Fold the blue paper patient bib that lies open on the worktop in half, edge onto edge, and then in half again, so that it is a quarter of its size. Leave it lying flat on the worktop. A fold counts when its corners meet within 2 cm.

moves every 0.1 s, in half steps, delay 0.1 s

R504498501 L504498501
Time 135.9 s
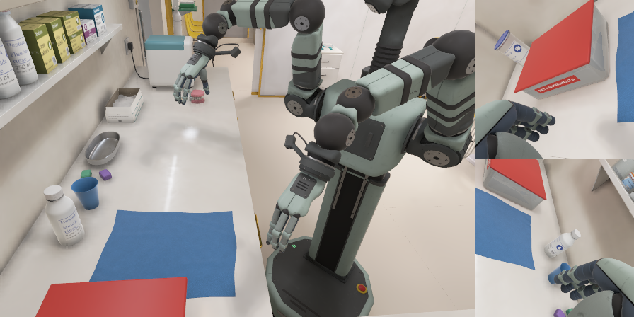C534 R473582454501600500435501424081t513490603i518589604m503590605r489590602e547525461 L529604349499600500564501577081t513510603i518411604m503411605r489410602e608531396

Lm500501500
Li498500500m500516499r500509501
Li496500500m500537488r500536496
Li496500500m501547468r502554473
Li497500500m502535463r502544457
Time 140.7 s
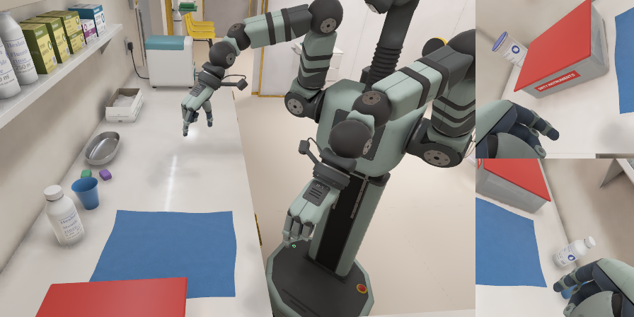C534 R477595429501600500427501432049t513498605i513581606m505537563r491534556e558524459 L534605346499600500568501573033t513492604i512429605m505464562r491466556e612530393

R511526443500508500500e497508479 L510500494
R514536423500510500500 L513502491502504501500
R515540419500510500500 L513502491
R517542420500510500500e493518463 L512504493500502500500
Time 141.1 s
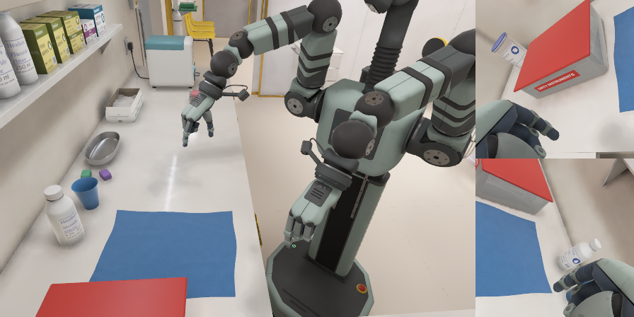C534 R478599419501600500424501435049t513498605i513581606m505537563r491534556e557525457 L535605346499600500569500572033t513492604i512429605m505464562r491466556e614530392

R517544422498510499500e480512480 L512502495500504500500
R515544419498510501500e469512484 L511502497
R514546417498510501500e461516477 L511504497
R515550413500510500500e454524469 L511508497500502500500
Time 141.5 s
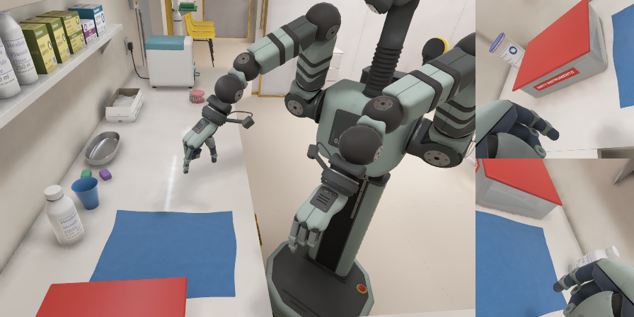C534 R481609402501600500420501441049t513498605i513581606m505537563r491534556e554528451 L537606344499600501571500571033t513492604i512429605m505464562r491466556e615530390

R515552411500510500500e452532462 L509510496500504500500
R517554411500510500500e454542455 L507510496
R516554415499510502500e460550448 L507508498
R515552421499510502500e469556444 L506508500
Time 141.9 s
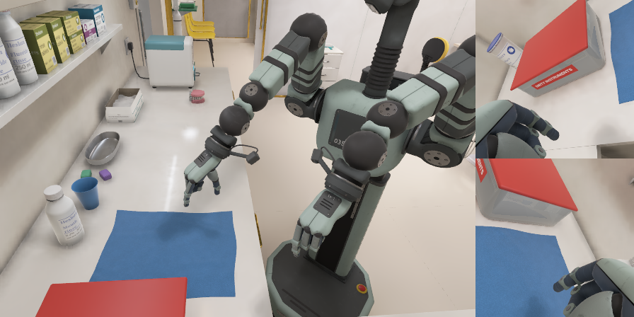C534 R484620383501600500415501447049t513498605i513581606m505537563r491534556e545534444 L539608343499600501572500569033t513492604i512429605m505464562r491466556e616530389

R514550425498510501500e473560445 L506508500500502500500
R514546433498508501500e478560449 L506508500
R512544439499506502500e481562454 L504506501
R511542443500506500500e485564457 L504506501
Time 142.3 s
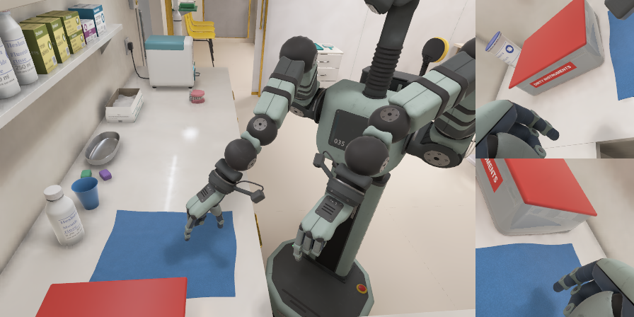C534 R486631367501600500412500453049t513498605i513581606m505537563r491534556e540546433 L540610342499600501573500569033t513492604i512429605m505464562r491466556e617531388

R511538451e492560461 L502506501
R508522471e498538475 L501504502
R504506493499502502500e499518489
Re499506498
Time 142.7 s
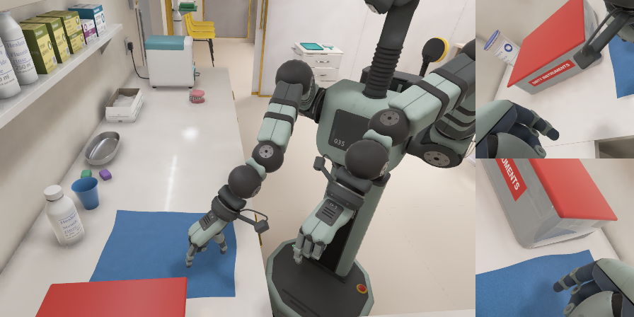C534 R488638356501600500411501455049t513498605i513581606m505537563r491534556e538556426 L540612342499600501573500569033t513492604i512429605m505464562r491466556e616531387

R501498504
hold
hold
R498498501 L500500500
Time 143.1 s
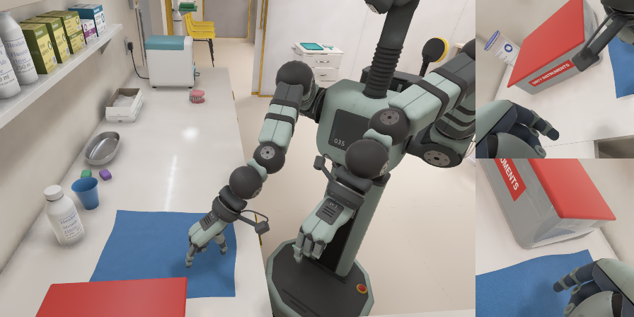C534 R488638357500600500410500456049t513498605i513581606m505537563r491534556e538557426 L540611342499600501573500569033t513492604i512429605m505464562r491466556e616531388

R497498503 L499498502
hold
hold
hold
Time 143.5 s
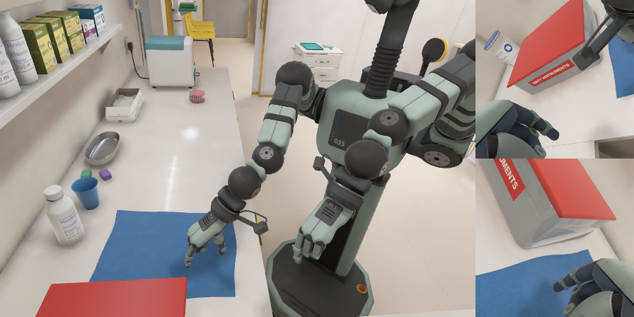C534 R487638357500600500410500456049t513498605i513581606m505537563r491534556e538557426 L540611342499600501573500569033t513492604i512429605m505464562r491466556e616531388

hold
R500518508500498500500
R496534514
R497540512 L499500502
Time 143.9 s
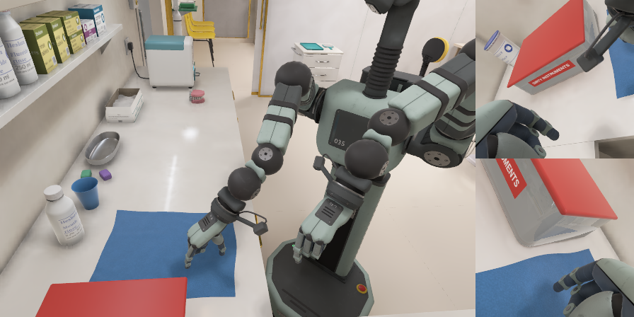C534 R487641358500600500411500455049t513498605i513581606m505537563r491534556e538557426 L540611342499600501573500569033t513492604i512429605m505464562r491466556e616531388

R498534506
R501526502e485522494
R503520503e482518497
hold
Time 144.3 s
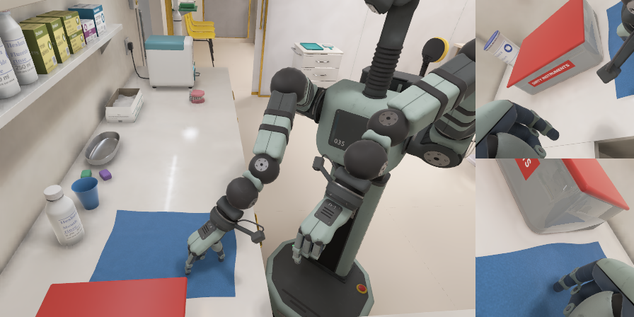C534 R487648358500600500411500455049t513498605i513581606m505537563r491534556e535560425 L540612342499600501573500569033t513492604i512429605m505464562r491466556e616531387

R501502502
Rt500503500i500497500m500500499
Rt500508501i500492501m500500498r500500498
Rt500510501i500490501m500500497
R507502514500492500500t500507501i500494501m500500498
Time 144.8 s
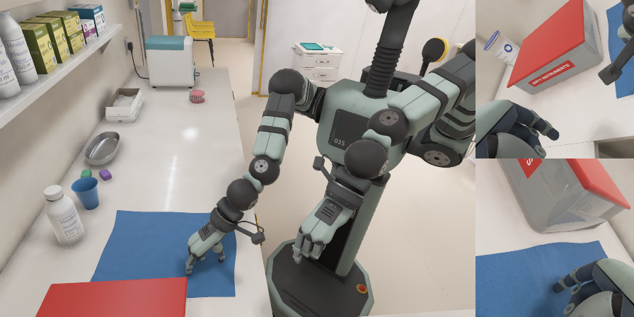C534 R487648358500600500411500455046t512499605i513578606m505537562r491534555e534561425 L540612342499600501573500569033t513492604i512429605m505464562r491466556e616531387

R518504532500482500500t500499500i500502500m500500501
R526506550500474500500t500493499i500509499r500500501
R534506561500470500500t499491499i500510499m500500502r500500502
R534506565500466500500t499491499
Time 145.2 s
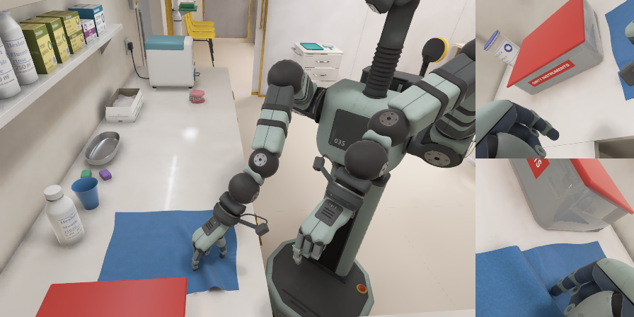C534 R490648363500600500416500446042t514502605i513577606m505537561r491534554e533555429 L540612342499600501573500569033t513492604i512429605m505463562r491466556e616531387

R534504567500464500500t499493499
R531504570500464500500t499495499
R529504572500462500500
R527504571502462501500
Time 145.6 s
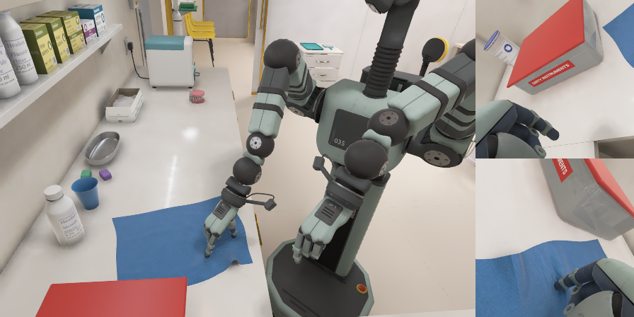C534 R496648376500600499432500427053t513494604i513583606m505537562r491534556e530546438 L540612342499600501573500569033t513492604i512429605m505464562r491466556e616531387

R525502571502462501500
R523502570500464500500t499499500
R519502569500464500500
R516502564500468500500
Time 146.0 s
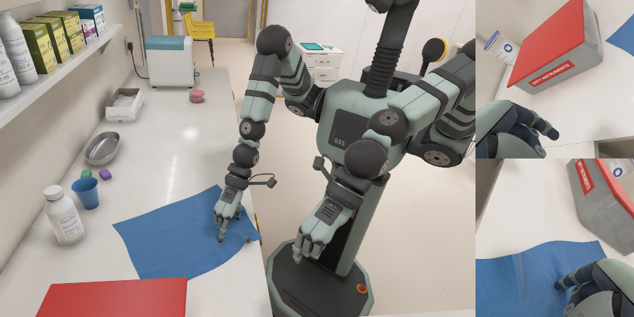C534 R501648390500600500453500412054t512494604i513584605m505537562r491534556e525540448 L540612342499600501573500569033t513492604i512429605m505464562r491466556e616531387

R512504555500472500500t500505501i500496501r500500499
R509496537500480500500t501510502i500491502m500500498r500500498
R505488520t500515502i500486502m500500497
R502476507t500512501r500500498
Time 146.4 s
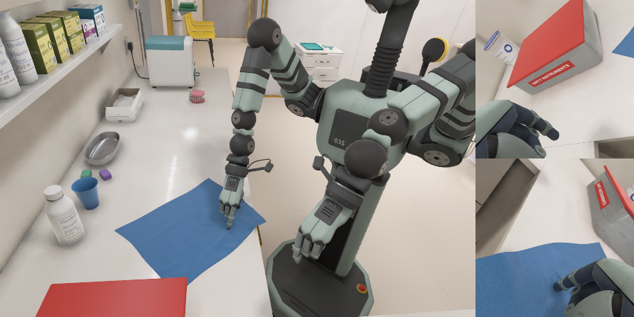C534 R504648400500600500471500404048t513498605i513580606m505537562r491534555e520538457 L540611342499600501573500569033t513492604i512429605m505464562r491466556e616531387

R502464501m500500497r500500498
R502470501t500488498i500513498m500500503r500500502
hold
hold
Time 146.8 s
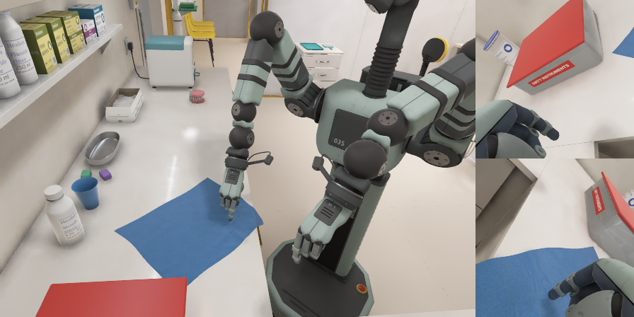C534 R504642401500600500472500404035t513507606i513572608m505537559r491534553e522535461 L540612342499600501573500569033t513492604i512429605m505464562r491466556e616531387

Rm500500501
R502498501
hold
hold
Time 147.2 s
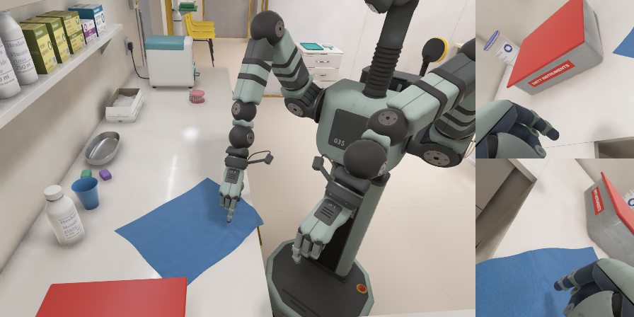C534 R504642401501600500472500404052t513495605i513583606m505537562r491534556e522535461 L539612342499600501573500569033t513492604i512429605m505464562r491466556e616531387

Le514512471
Le524520448
L502500499501500502500e526526441
Le521528445
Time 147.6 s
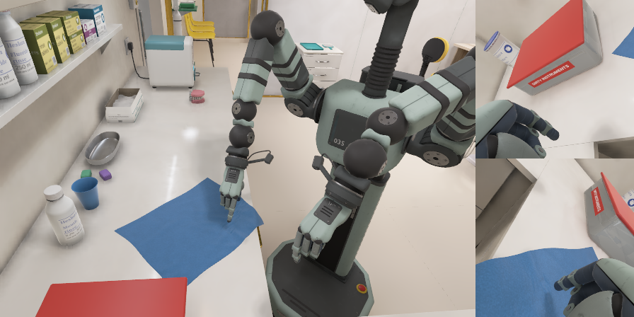C534 R504642401501600500472500404052t513495605i513583606m505537562r491534556e523535461 L539612342499600501573500569033t513492604i512429605m505463562r491466556e619533382

L503498503e516532448
Le513534450
Le508538453
L502498501e504542453
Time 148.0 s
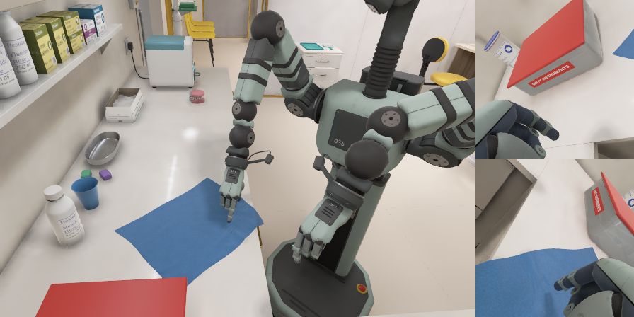C534 R504642401501600500472500404052t513495605i513583606m505537562r491534556e523535461 L540612342498600501573500569033t513492604i512429605m505464562r491466556e623539372

R496498501500502500500t500502500 L497502503e496542460
R474490505500508500500t500505500i500497500 L475510518500502500500e474530483
R449484511499514502500t500508500i500493500 L453520535e450518503
R435482518499518502500t500510500i500491500 L440526548500504500500
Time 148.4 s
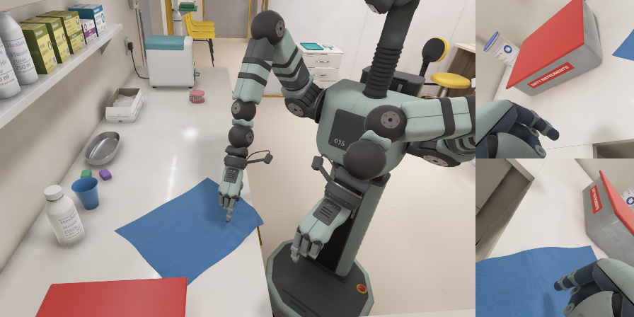C534 R502641401501600500470500405050t513497605i513582606m505537562r491534556e522535462 L538612343498600502573500568033t513492604i512429605m505464562r491466556e622546364

R429484518500520500500t500503499i500491499 L435530551
R427486518500520500500t500503500i500498500 L433534549501504502500
R427488516500520500500t500503500i500497500 L434536547501504502500
R425490517500520500500t500505500i500497500 L433538549
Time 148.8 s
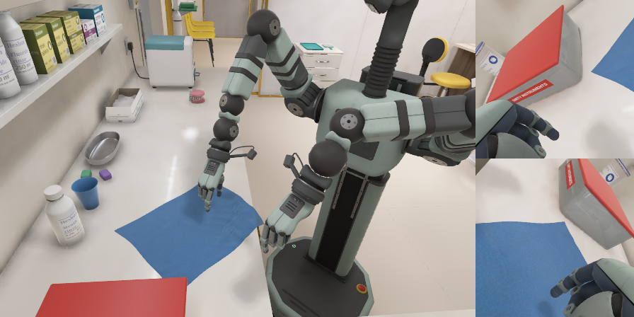C534 R487638404500600500457500410037t513505604i513572605m505537562r491534556e520535465 L524619353498600502575500567033t513492604i512429605m505464562r491466556e609549368

R421492518499520502500t501514499i501486499m500500498r500500498 L433542550500504500500
R419496518499520502500t500501500i500500499m500499500r500499500 L433544550
R421500516500520500500i500503500m500500501 L436546547499504502500
R430502515500518500500m500500501r500500501 L443544543e442554530
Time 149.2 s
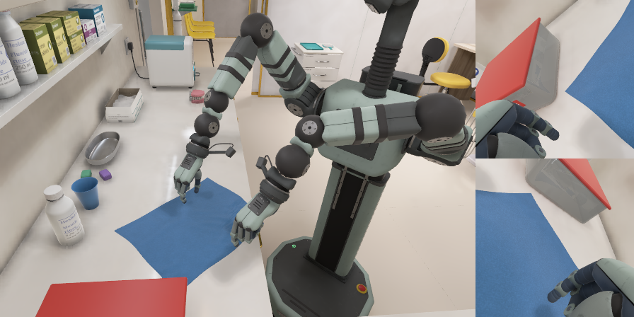C534 R470637408500600500445500417024t513514604i513564605m505537561r491534555e515538467 L510628363498600502576500565033t513492604i512429605m505464562r491466556e594556376

R436504514499514502500 L450540539501502502500e449554528
R445506512499512502500 L456536534e454550531
R454504511500510500500 L464530528
R474502505 L481518518
